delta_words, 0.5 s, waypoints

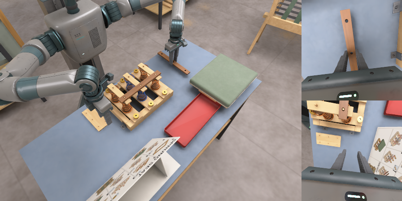R -215 709 410, 0 100 0, 70 0 -71, 44. L 132 874 940, 0 100 0, -75 0 -67, 29. Base. Camera 1771, -2 82 58, 100 2 0

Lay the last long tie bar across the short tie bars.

R right 0 L left 72 up 147 near 65 cw 23 close 13
